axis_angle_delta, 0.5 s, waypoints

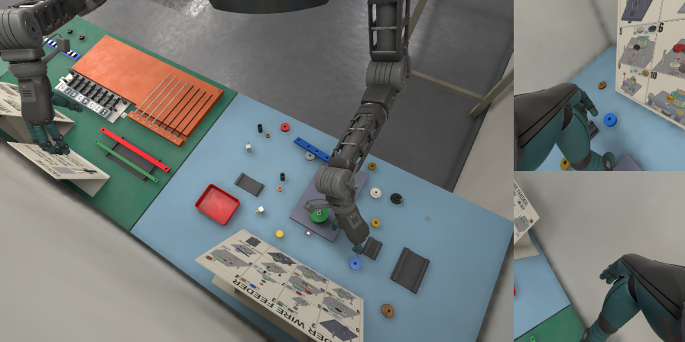R 405 -466 411, 0 0 -100, 100 0 0, 96, tips 15 -12 123, 21 106 124, 4 106 125, -13 107 122. L 578 219 98, 6 -5 -100, -73 -68 -1, 43, tips 15 -7 119, 15 -87 120, 6 -44 75, -10 -40 66. Base. Camera 751 64 974, -40 -12 -91, -6 99 -10

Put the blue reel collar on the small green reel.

right position: 0.0 0.0 0.0
left position: 5.5 4.1 -5.8; rotation: -0.71 -0.64 -0.31 6.7; gripper: 4.4; thumb: 0.0 0.0 0.0; index: 0.0 0.0 0.0; middle: 0.0 0.0 0.0; ring: 0.0 0.0 0.0
base: 0.0 0.0 0.0
